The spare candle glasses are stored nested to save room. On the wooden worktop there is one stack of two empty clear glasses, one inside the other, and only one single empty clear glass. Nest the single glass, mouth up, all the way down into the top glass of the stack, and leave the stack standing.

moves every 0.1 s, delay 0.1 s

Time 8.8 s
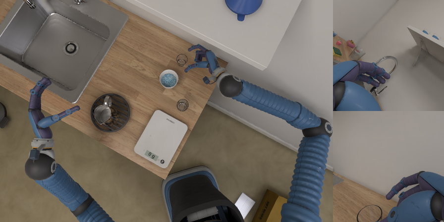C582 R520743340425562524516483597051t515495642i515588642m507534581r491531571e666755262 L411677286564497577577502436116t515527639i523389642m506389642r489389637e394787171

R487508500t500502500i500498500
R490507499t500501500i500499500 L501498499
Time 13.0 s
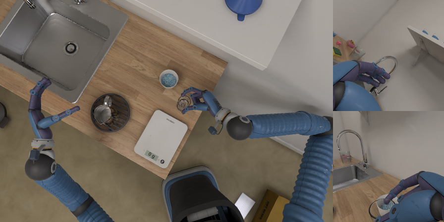C582 R514723287421562504492483598033t515508645i515575642m506537567r491536558e670747263 L411677285564497577577502436116t515527639i523389642m506389642r489389637e394787171

R500511499
R500510499500500501500
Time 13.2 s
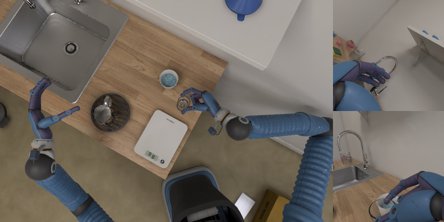C582 R514725287420560505492482598033t515508645i515575642m506537567r491536558e670749262 L411677285564497577577502436116t515527639i523389642m506389642r489389637e394787171

R501511499
R501511499
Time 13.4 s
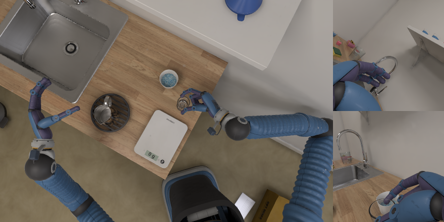C582 R514728287420560505492482598033t515508645i515575642m506537567r491536558e671750261 L411677285564497577577502436116t515527639i523389642m506389642r489389637e394787171

R501510499
R501509499
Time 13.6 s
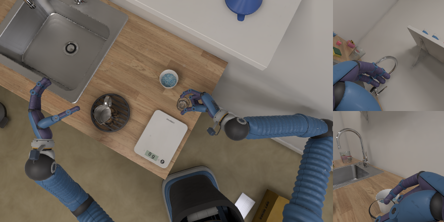C582 R514731287420560505492482598033t515508645i515575642m506537567r491536558e671752260 L412677285564497577577502436116t515527639i523389642m506389642r489389637e394787171

R501507499
R501505500
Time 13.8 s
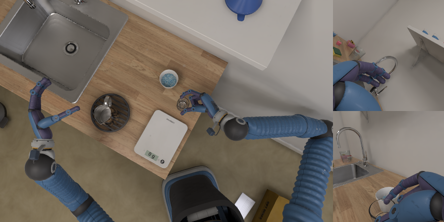C582 R514733287420560505493482598033t515508645i515575642m506537567r491536558e672753259 L411677285564497577577502436116t515527639i523389642m506389642r489389637e394787171

R501504500
R501504499
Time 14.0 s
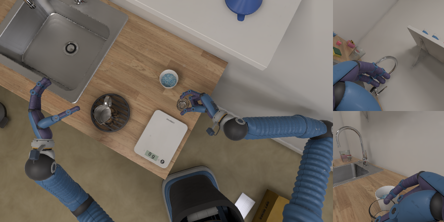C582 R514734287420560505493482598033t515508645i515575642m506537567r491536558e672754259 L412677285564497577577502436116t515527639i523389642m506389642r489389637e394787171

hold
hold
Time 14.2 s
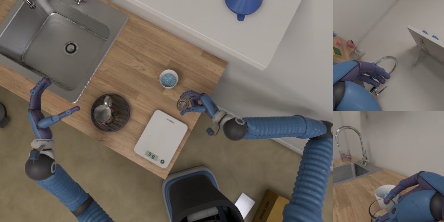C582 R514735287420560505493482598033t515508645i515576642m506537567r491536558e672755259 L412677285564497577577502436116t515527639i523389642m506389642r489389637e394787171

hold
Rt500504500i500493499
Rt499500500i500500501
Rt500499500i500501500
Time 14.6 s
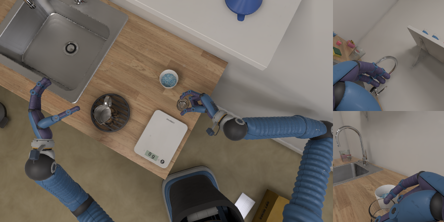C582 R514735287420560505493482598034t515507644i515576642m506537567r491536558e672755258 L412677285564497577577502436116t515527639i523389642m506389642r489389637e394787171

hold
Rt500499500i500500499
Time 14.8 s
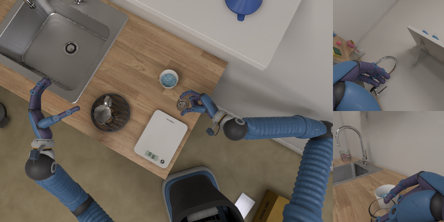C582 R514735287420560505493482598035t515507644i515578643m506537567r491536558e672755258 L412677285564497577577502436116t515527639i523389642m506389642r489389637e394787171

Rt500499500i500501500
Rt500495499i500505500m500500501r500500501
Rt500493499i500507500m500498506r500498506
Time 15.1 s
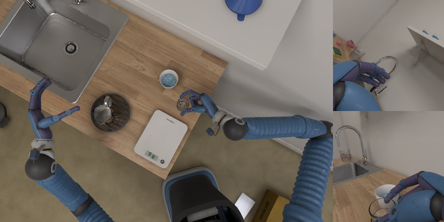C582 R514735287420560505493482598037t515506644i515578642m506537567r491536558e672755258 L412677285564497577577502436116t515527639i523389642m506389642r489389637e394787171

Rt500494499i500505500m500499507r500496508
Rt500497499i500501500m500499508r500497508
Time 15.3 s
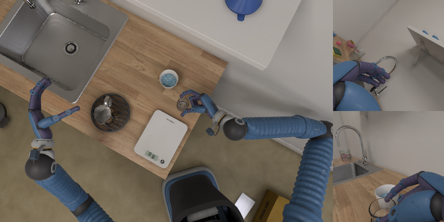C582 R514735287420560505493482598042t515502644i515582642m506536569r491535560e672755258 L412677285564497577577502436116t515527639i523389642m506389642r489389637e394787171

R503496500t500497499i500502500m500499507r500498506
R506491501t500494499i500505500m500499506
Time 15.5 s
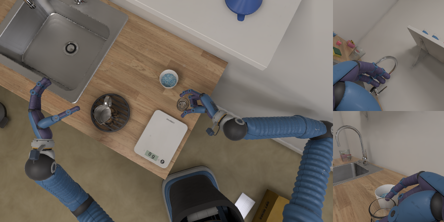C582 R514735287420560505493482598046t515499643i515584642m506535574r491532566e672755258 L412677285564497577577502436116t515527639i523389642m506389642r489389637e394787171

R512483503t500491499i500509500r500500502
R518476504t500493500r500500501
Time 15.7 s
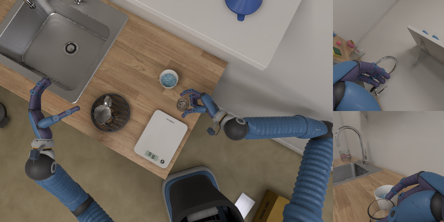C582 R515734287420560505493482598049t515496642i515586642m506534579r491531569e673754258 L411677285564497577577502436116t515527639i523389642m506389642r489389637e394787171

R524469504r500500501
R529464504
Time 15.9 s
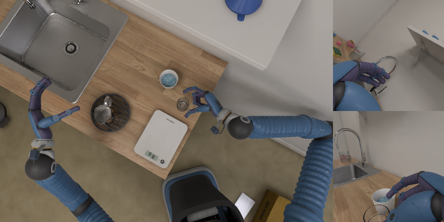C582 R518729288420560505493482598057t515491642i515592642m506534580r491532570e676751258 L412677285564497577577502436116t515527639i523389642m506389642r489389637e394787171

R532461503
R532462502
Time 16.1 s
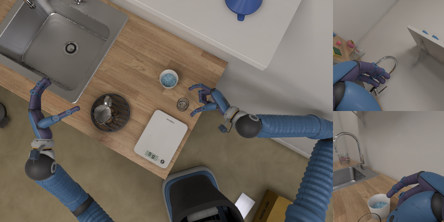C582 R524722289420560505493482598059t515490642i515593642m506534580r491531570e681746256 L412677285564497577577502436116t515527639i523389642m506389642r489389637e394787171

R530466501e523477488
R526470500
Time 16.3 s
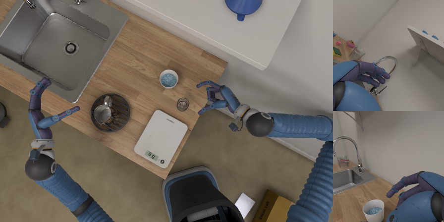C582 R531714290420560505493482598059t515489642i515593642m506534580r491531570e686741254 L412677285564497577577502436116t515527639i523389642m506389642r489389637e394787171

R522475499
R517480499
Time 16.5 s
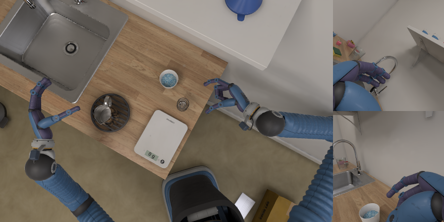C582 R536708290420560505493482598059t515489642i515593642m506534580r491531570e690736251 L412677285564497577577502436116t515527639i523389642m506389642r489389637e394788171

R512487499
R505493499
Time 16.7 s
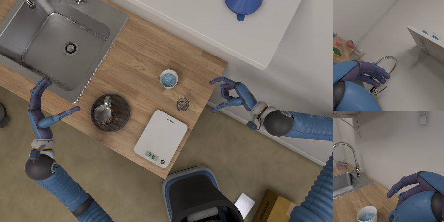C582 R540704290420560505493482598059t515489642i515593642m506534580r491531570e693733249 L412677285564497577577502436116t515527639i523389642m506389642r489389637e394787171

R501497499
hold
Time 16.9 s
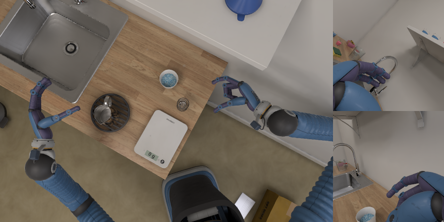C582 R542703290420560505493482598059t515489642i515593642m506534580r491531570e694733248 L412677285564497577577502436116t515527639i523389642m506389642r489389637e394787171

hold
hold
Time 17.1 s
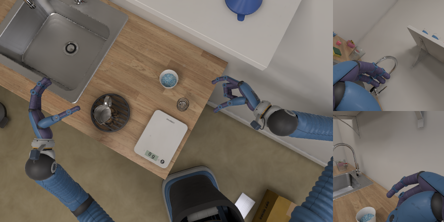C582 R542703290420560505493482598059t515489642i515593642m506534580r491531570e694733248 L412677286564497577577502436116t515527639i523389642m506389642r489389637e394787171

hold
hold
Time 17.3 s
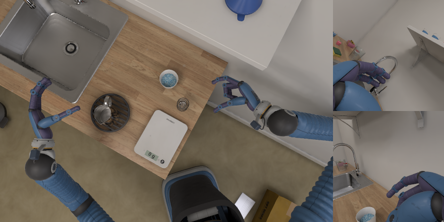C582 R542703290420560505493482598059t515489642i515593642m506534580r491531570e694733248 L412677285564497577577502436116t515527639i523389642m506389642r489389637e394787171

hold
hold
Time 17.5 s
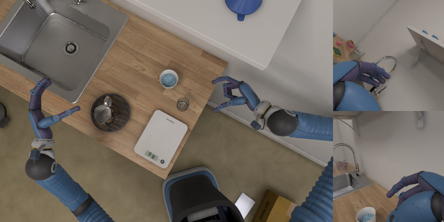C582 R542703290420560505493482598059t515490642i515593642m506534580r491531570e694733248 L412677285564497577577502436116t515527639i523389642m506389642r489389637e394787171

hold
hold
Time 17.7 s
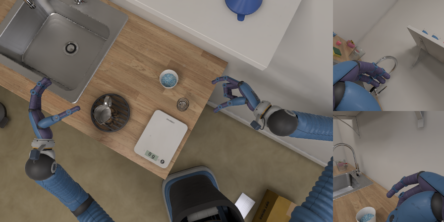C582 R542703290420560505493482598059t515490642i515593642m506534580r491531570e694733248 L412677285564497577577502436116t515527639i523389642m506389642r489389637e394787171

done
